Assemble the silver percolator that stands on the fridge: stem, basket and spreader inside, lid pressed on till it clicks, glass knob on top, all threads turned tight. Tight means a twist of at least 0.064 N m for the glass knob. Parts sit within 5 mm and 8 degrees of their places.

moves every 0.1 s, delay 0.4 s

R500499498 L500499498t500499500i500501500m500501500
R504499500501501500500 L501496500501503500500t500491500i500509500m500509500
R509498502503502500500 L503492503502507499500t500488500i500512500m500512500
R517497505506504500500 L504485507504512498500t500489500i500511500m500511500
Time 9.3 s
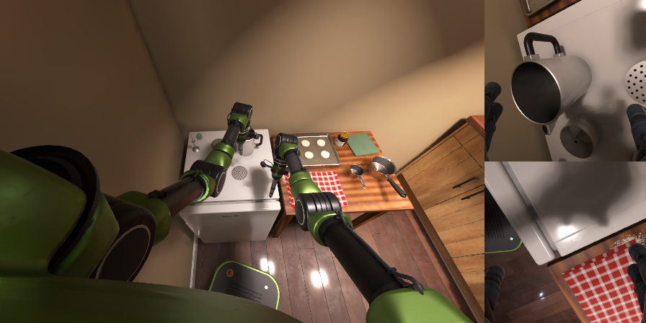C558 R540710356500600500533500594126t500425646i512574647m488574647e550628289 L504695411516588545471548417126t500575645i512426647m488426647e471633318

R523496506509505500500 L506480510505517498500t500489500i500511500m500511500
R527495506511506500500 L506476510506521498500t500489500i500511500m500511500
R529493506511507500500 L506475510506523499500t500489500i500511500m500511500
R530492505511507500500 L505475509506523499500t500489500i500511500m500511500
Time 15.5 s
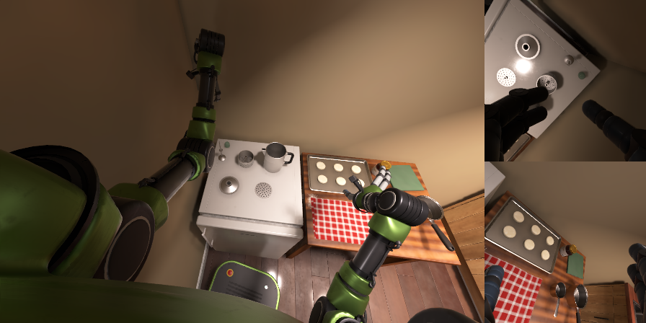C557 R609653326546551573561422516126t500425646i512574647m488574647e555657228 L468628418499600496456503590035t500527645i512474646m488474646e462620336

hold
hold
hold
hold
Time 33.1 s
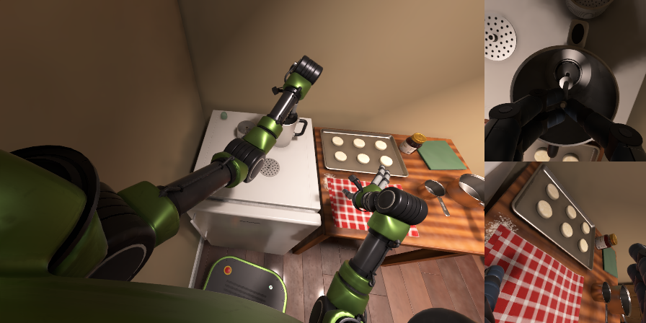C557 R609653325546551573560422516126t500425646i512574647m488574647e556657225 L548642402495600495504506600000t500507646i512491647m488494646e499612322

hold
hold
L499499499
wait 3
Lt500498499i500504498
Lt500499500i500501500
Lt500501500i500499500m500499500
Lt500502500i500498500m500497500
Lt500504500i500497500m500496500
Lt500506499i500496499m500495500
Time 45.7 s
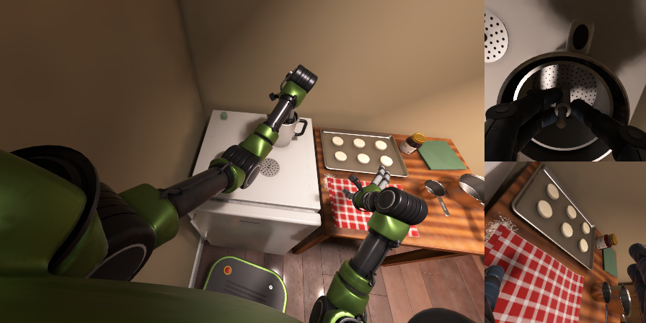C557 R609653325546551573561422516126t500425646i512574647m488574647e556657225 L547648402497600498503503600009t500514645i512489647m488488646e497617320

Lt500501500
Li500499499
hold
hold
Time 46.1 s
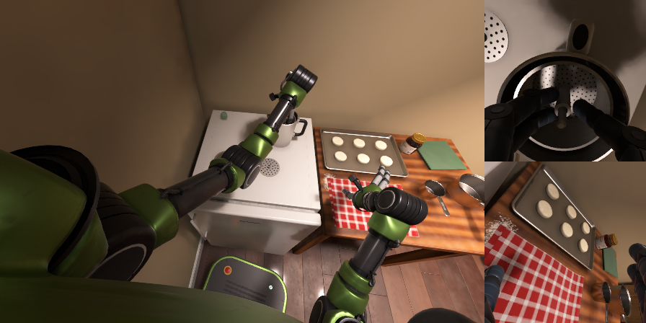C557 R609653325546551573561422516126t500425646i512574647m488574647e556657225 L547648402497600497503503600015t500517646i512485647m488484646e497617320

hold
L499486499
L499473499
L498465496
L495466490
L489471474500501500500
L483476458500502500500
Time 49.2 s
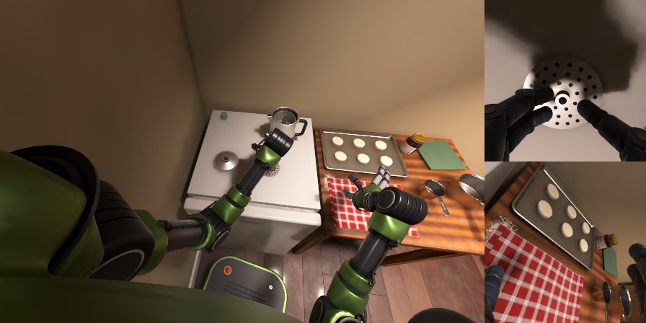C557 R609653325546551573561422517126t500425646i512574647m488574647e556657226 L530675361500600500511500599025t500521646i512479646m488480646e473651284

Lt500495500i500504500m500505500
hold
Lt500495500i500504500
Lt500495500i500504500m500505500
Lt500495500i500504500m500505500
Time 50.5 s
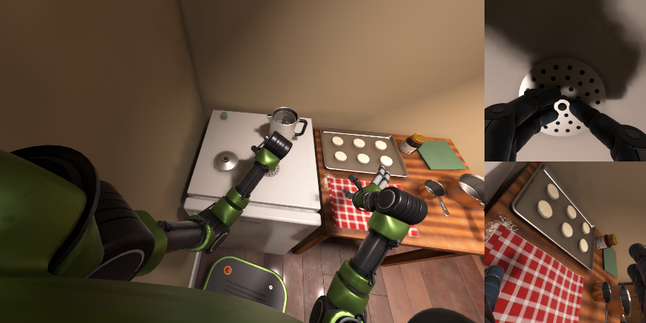C557 R609653325546551573560422516126t500425646i512574647m488574647e556657226 L530677361500600500511500599009t500513646i512488647m488486647e472651284

Li500506498
L500493500m500508497
L500480502
L502463505
L503449508
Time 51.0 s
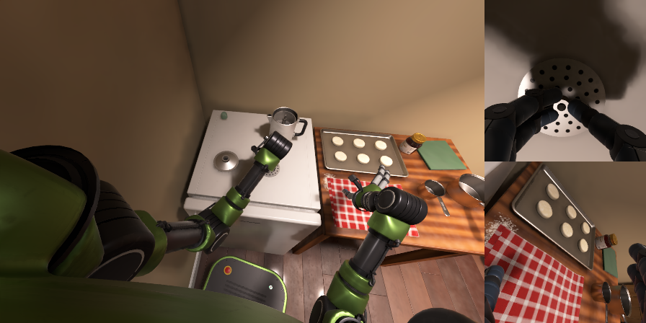C557 R609653325546551573561422516126t500425646i512574647m488574647e556657226 L530677361500600500511500599007t500511645i512489646m488486647e472651284

L504440511
L505437514499499500500
L506436516
L507437518499499500500
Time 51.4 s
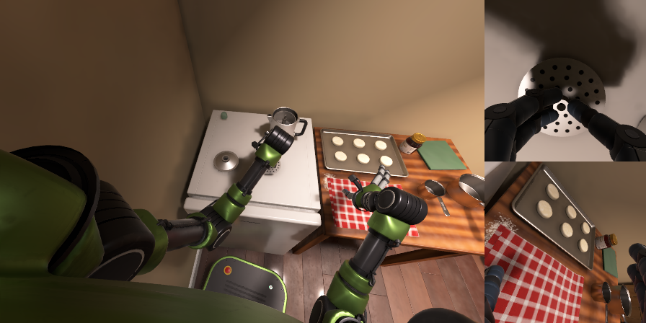C557 R609653325546551573560422516126t500425646i512574647m488574647e556657226 L530670362500600500511500599006t500511645i512489646m488487647e474650286

L508440523499498500500
L511445530
L515456539499498500500
L518472547500498500500
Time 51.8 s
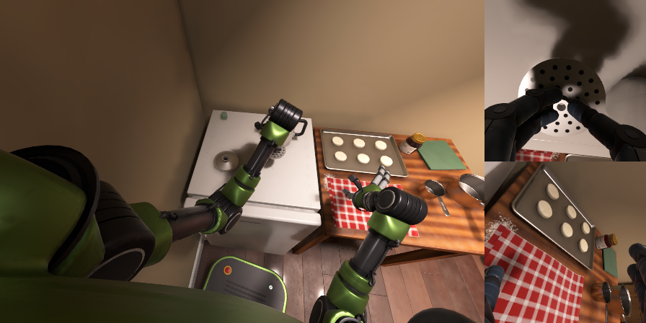C557 R609653325546551573560422516126t500425646i512574647m488574647e556657226 L532648367500600500510500599006t500511645i512489646m488487647e482644296

L520490553500497500500
L521504556
L520513551500498499500
L516518540501498499500
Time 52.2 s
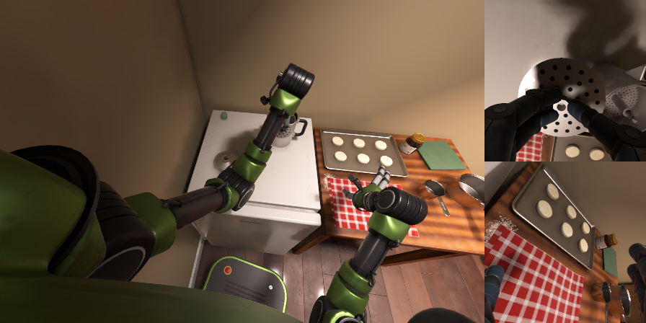C557 R609653325546551573560422516126t500425646i512574647m488574647e556657226 L537630378500600498508502600006t500511645i512489646m488487647e492631309

L510516526
hold
hold
hold
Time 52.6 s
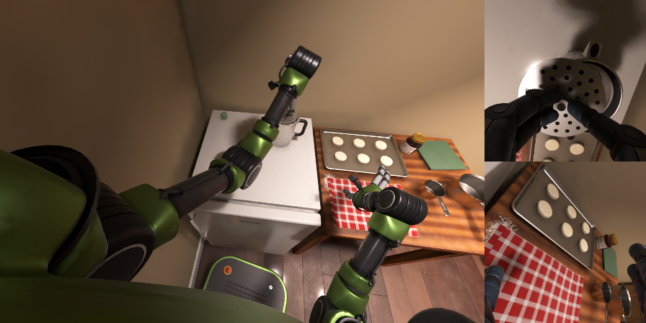C557 R609653325546551573561422516126t500425646i512574647m488574647e556657225 L545631397499600497505503600006t500511645i512489646m488487647e497618320

hold
hold
hold
L499500500
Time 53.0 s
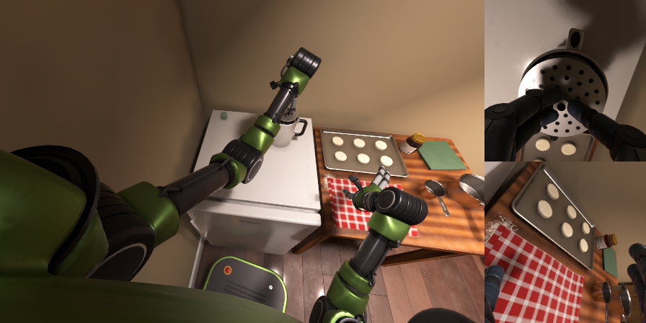C557 R609653325546551573561422516126t500425646i512574647m488574647e556657225 L547635402500600498504502600006t500511645i512489646m488487647e498614322

L499502500
L499504501501500500500
L500505500
L500506500
L499506499
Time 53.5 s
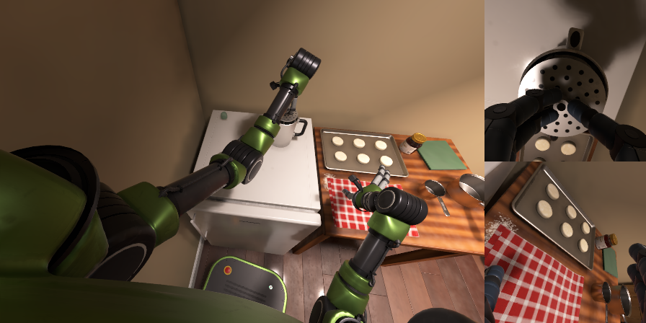C557 R609653325546551573561422516126t500425646i512574647m488574647e556657225 L547635402500600498504502600006t500511645i512489646m488487647e498614322

L499506499
L499506499
L499506499
L499507499t500493498i500506498
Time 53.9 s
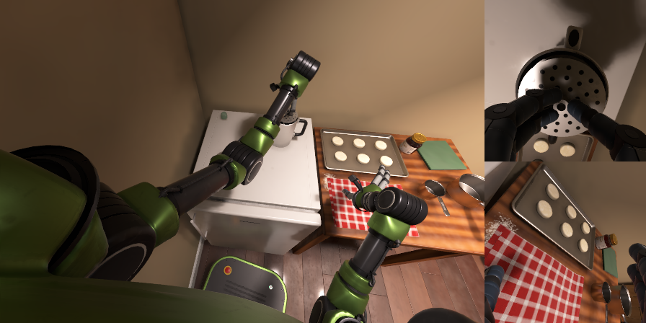C557 R609653325546551573561422516126t500425646i512574647m488574647e556657225 L547637402500600499504501600006t500511645i512489646m488487647e498615322

L499506499
L499506499
L499506499
hold
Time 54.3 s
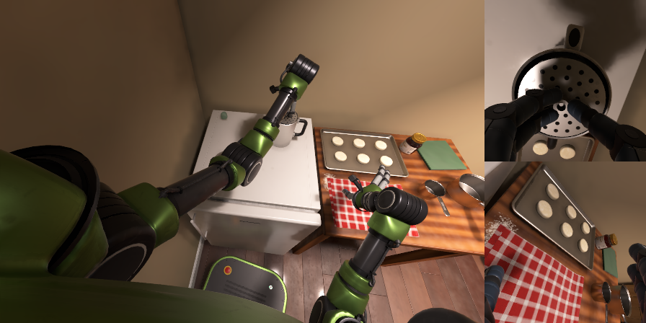C557 R609653325546551573561422516126t500425646i512574647m488574647e556657225 L547639402500600499504501600006t500511645i512489646m488487647e497616321

hold
hold
Lt500496499i500503499m500504499
L499499500t500501500i500501500m500501500
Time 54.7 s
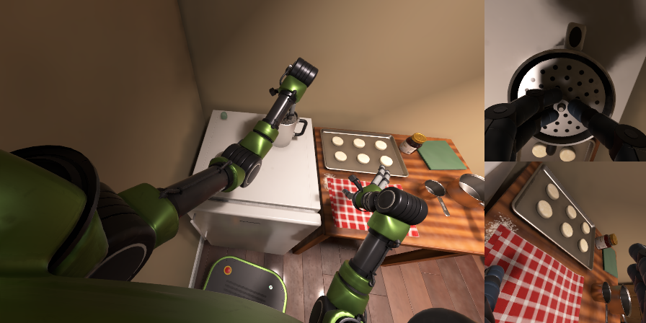C557 R609653325546551573561422516126t500425646i512574647m488574647e556657225 L547642402500600499504501600006t500511646i512489646m488487647e497617321

Lt500502500i500498500m500498500
L498498499t500503500i500497500m500497500
L498490499t500504500i500496500m500496500
L496481497t500509500i500491500m500492500
L485476492500499500500t500516500i500484500m500485500
L471478484500497500500t500515499m500488499
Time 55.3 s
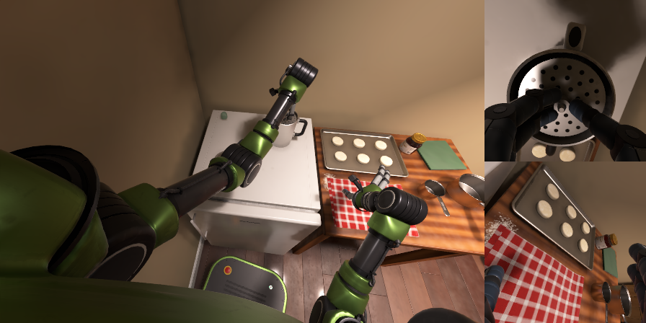C557 R609653325546551573561422516126t500425646i512574647m488574647e556657225 L547642402500600499504501600009t500513646i512488646m488485647e497617321

L457483477500496500500
L448487471500495500500m500497500
L442493469500494500500
L440499468499493500500
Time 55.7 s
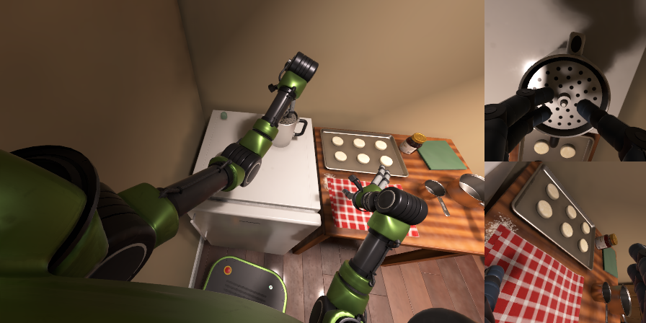C557 R609653325546551573561422516126t500425646i512574647m488574647e555657225 L544636401500600499503501600031t500524646i512477646m488475647e497616321

L440508468499493501500
L442515468499493501500t500500501
L444523469499492501500
L446529470499492501500
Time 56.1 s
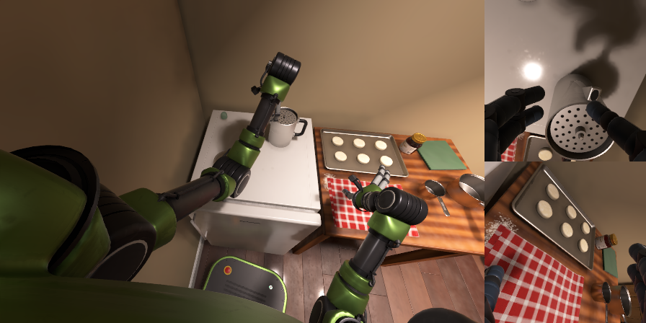C557 R609653325546551573561422517126t500425646i512574647m488574647e556657225 L527632392501600500497500600044t500531645i512470646m488470647e489626317

L448535472500492501500
L451539473500492501500
L453541474500492500500
L456542475500492500500
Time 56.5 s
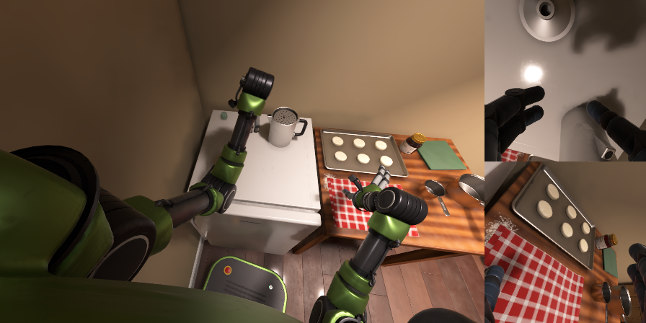C557 R609653325546551573561422517126t500425646i512574647m488574647e556657225 L507638381501600500488500599044t500531646i512470646m488470647e478638309

L464538480500493500500
L475532485500495501500
L486520492
L494510496
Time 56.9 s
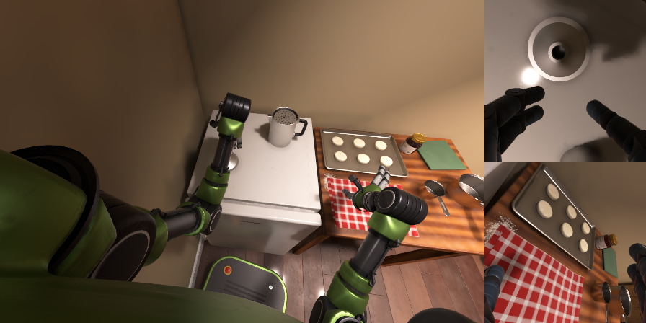C557 R609653325546551573560422517126t500425646i512574647m488574647e556657226 L490652372501600500478500598044t500531646i512470646m488470647e467648295

hold
hold
hold
hold
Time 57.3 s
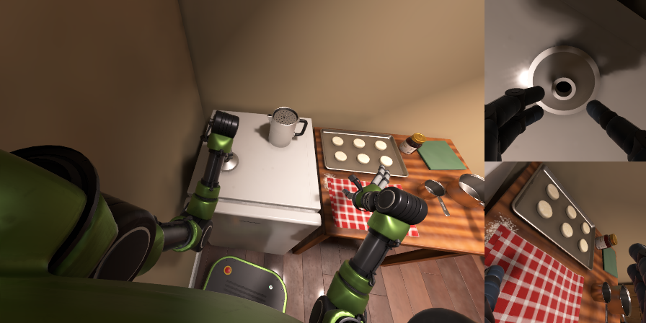C557 R609653325546551573560422516126t500425646i512574647m488574647e556657226 L481662368500600500473500596044t500531646i512470646m488470647e460654284

hold
hold
L501499500
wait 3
L499512499
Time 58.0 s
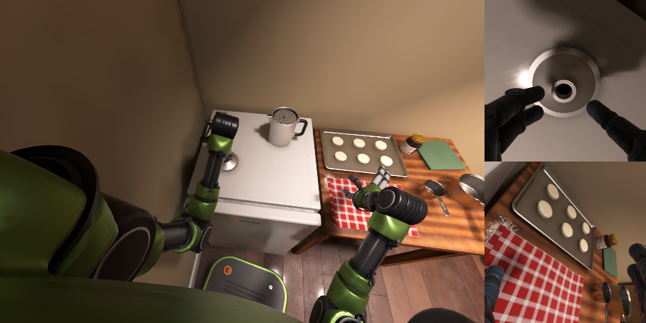C557 R609653325546551573560422516126t500425646i512574647m488574647e556657226 L481662368500600500473500596044t500531646i512470646m488470647e459654284

L499523498
L499529498
L499526499500500499500
L500516499
L500508499
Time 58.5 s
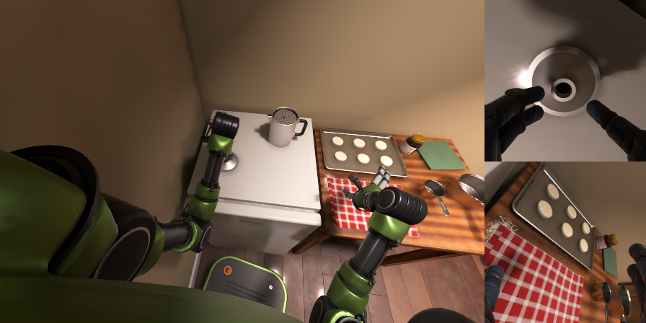C557 R609653325546551573560422517126t500425646i512574647m488574647e556657226 L481663368500600500473500596044t500531646i512470646m488470647e459654283

hold
hold
hold
Lt500495500i500504501m500505500
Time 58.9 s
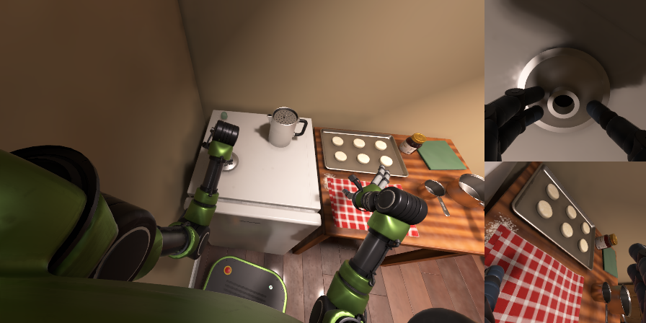C557 R609653325546551573560422517126t500425646i512574647m488574647e556657226 L481672368500600500473500596044t500531646i512470646m488470647e458655279

Lt500494500i500505501
Li500505500m500506500
Lt500494500i500506500m500506500
Lt500494500i500506500m500506500
Lt500494500i500506500m500506500
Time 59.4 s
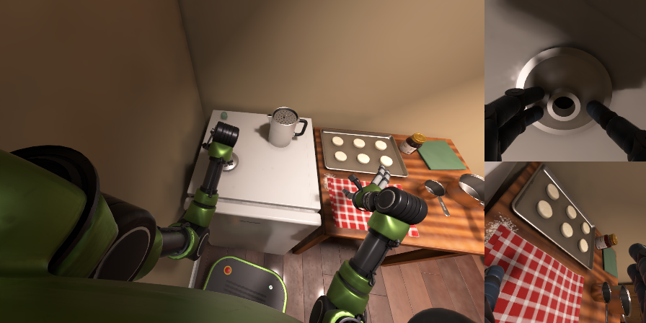C557 R609653325546551573560422517126t500425646i512574647m488574647e556657226 L481673368500600500473500596043t500531646i512471646m488471647e458655279

Lt500499500i500506500m500506500
Li500507499m500501499
Li500508499m500501499
Lt500493498i500504499m500503499
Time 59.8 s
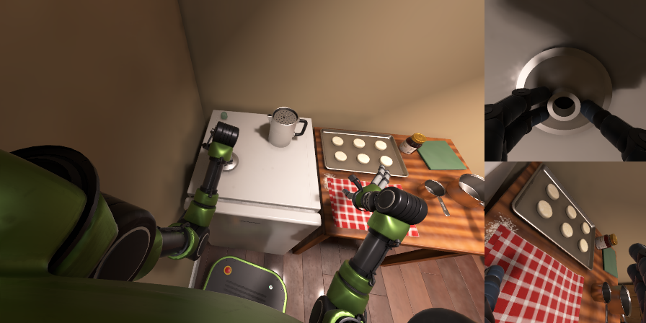C557 R609653325546551573560422516126t500425646i512574647m488574647e556657226 L481673368500600500473500596030t500523646i512476647m488477647e458655279

Lt500488496i500507497m500507498
Lt500483494i500510496m500511497
L500498499t500483494i500512496m500511497
L504488501
L510475504500502500500t500485495m500512496
L520460509500504500500t500486495
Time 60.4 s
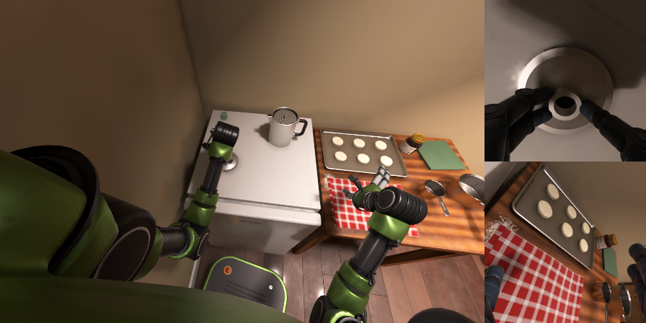C557 R609653325546551573560422517126t500425646i512574647m488574647e556657226 L481673368500600500473501596027t500523646i512478647m488480647e458655279

L528451513500505500500
L534446515500506500500
L536445516500506500500
L537445516499507500500
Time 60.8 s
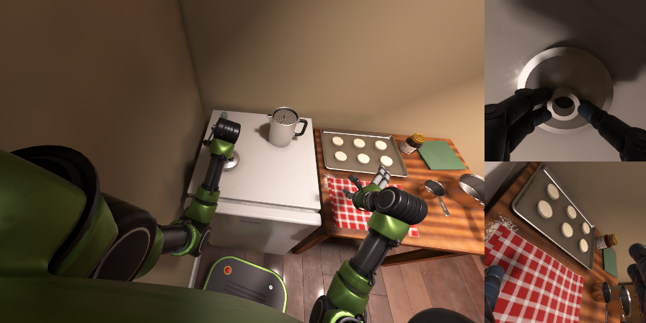C557 R609653325546551573560422516126t500425646i512574647m488574647e556657226 L484668369501600500474501597025t500521645i512479647m488480647e459654281

L538446517499506500500
L541448518499506500500
L544452519499506500500
L548458521500507499500
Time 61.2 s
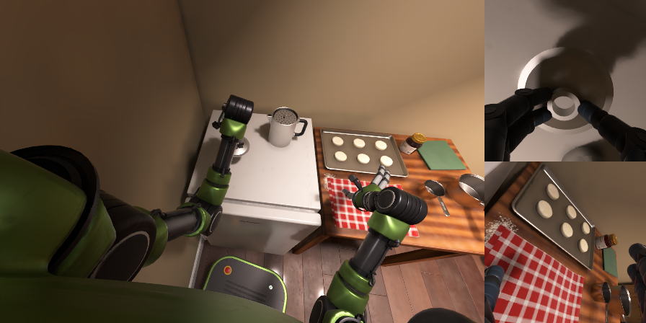C557 R609653325546551573560422516126t500425646i512574647m488574647e556657226 L495649374500600499481501598025t500521645i512479647m488480647e467649295

L552466524500507499500
L555478526500507499500
L558489527500507500500
L559501527500507500500
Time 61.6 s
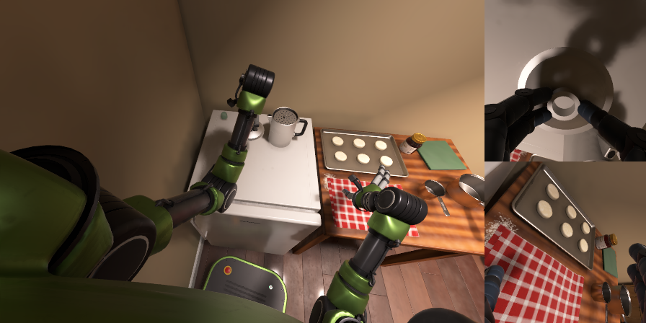C557 R609653325546551573560422516126t500425646i512574647m488574647e556657225 L510632381500600498489502599025t500521645i512479647m488480647e479637309

L558508526500506499500
L549514521500505499500
L536515516
L520511509501502499500
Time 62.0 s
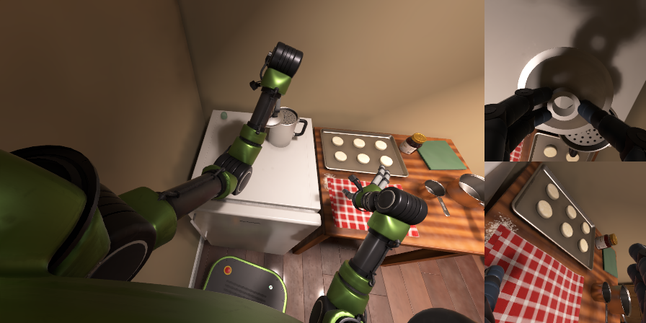C557 R609653325546551573560422516126t500425646i512574647m488574647e556657225 L530625390499600497497503600025t500521645i512479647m488480647e491624318

L508506504
hold
hold
hold
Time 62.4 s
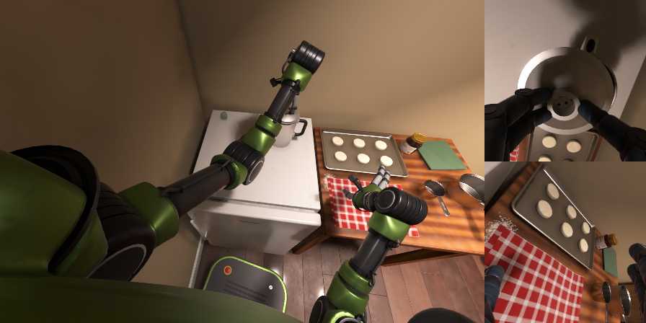C557 R609653325546551573561422516126t500425646i512574647m488574647e555657225 L546629397499600496503504600025t500521645i512479647m488480647e498614321

Lt500487496m500514495
hold
hold
L498499499
hold
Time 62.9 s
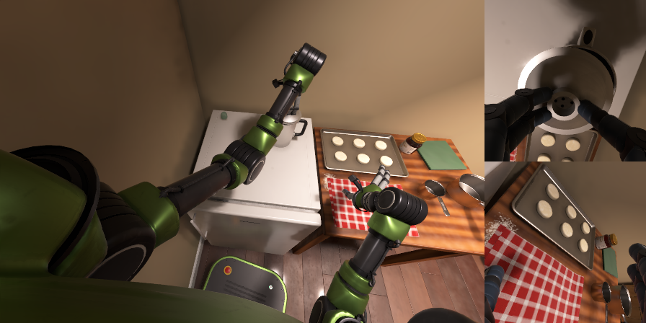C557 R609653325546551573561422516126t500425646i512574647m488574647e556657225 L548630398500600497503503600025t500521645i512479647m488480647e499613321

hold
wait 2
L498500501
L498502502
L498503504
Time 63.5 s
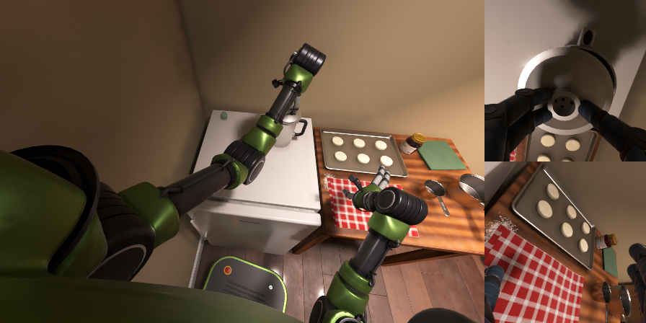C557 R609653325546551573561422516126t500425646i512574647m488574647e556657225 L548631398500600497503503600025t500521645i512479647m488480647e499614321

L498503504
L497502505
L497502505
L497503505
L498504504
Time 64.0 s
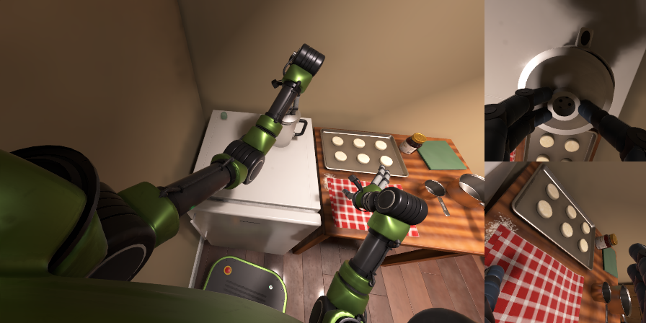C557 R609653325546551573561422516126t500425646i512574647m488574647e556657225 L547631399500600497503503600025t500521645i512479647m488480647e499614322

L498504502
L499505501
L499505499
L499506499
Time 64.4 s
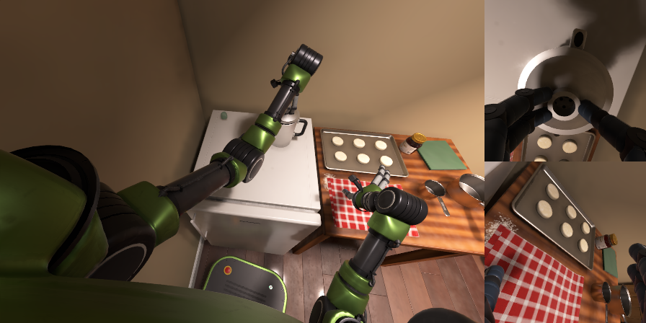C557 R609653325546551573561422516126t500425646i512574647m488574647e556657225 L547633401500600497503503600025t500521645i512479647m488480647e498613322

L499506499
L499506499
L499506499
L499508499
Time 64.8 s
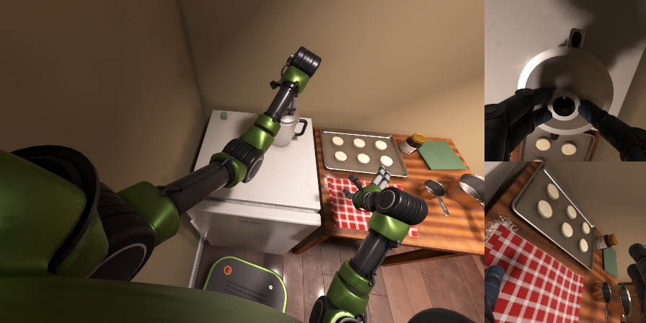C557 R609653325546551573561422516126t500425646i512574647m488574647e556657225 L547635401500600497503503600025t500521645i512479647m488480647e498613322

L499510500
L499513500
L499514500
L499516500t500485495m500511497
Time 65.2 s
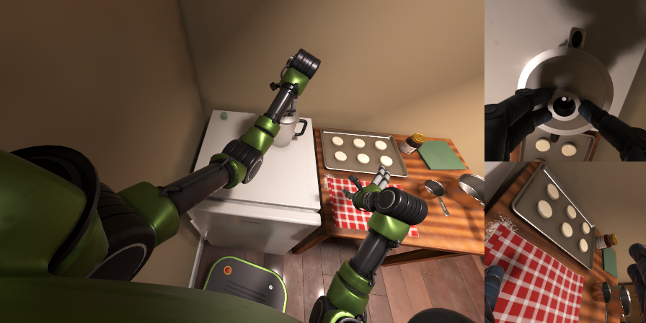C557 R609653325546551573560422516126t500425646i512574647m488574647e556657226 L547636402500600497504503600025t500522646i512479647m488480646e498614323

L499501501500500500500
hold
L499501500
hold
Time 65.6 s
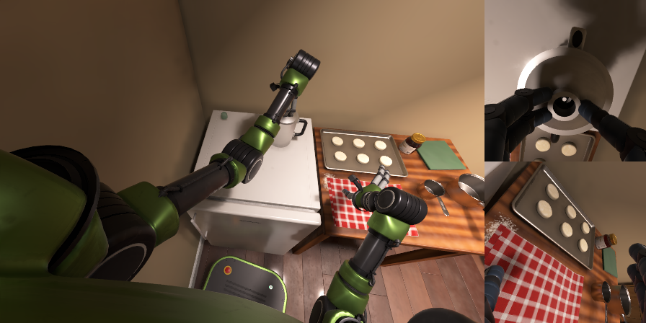C557 R609653326546551573560422516126t500425646i512574647m488574647e556657227 L547636403500600498504502600025t500522645i512479646m488480646e498614324

hold
hold
L498500498500500500500t500489496i500510497m500510497
L498499498t500496499i500504499m500504499
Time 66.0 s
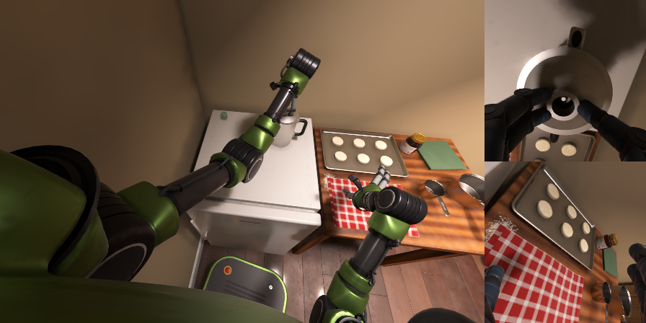C557 R609653325546551573561422517126t500425646i512574647m488574647e556657226 L547636402500600497504503600025t500521645i512478647m488479647e498613323

Lt500501500i500499500m500499500
L498497498t500502500i500498500m500498500
L498490499t500503500i500496500m500496500
L494483501t500503500i500495500m500496500
L483481508500498500500t500509500i500492500m500491500
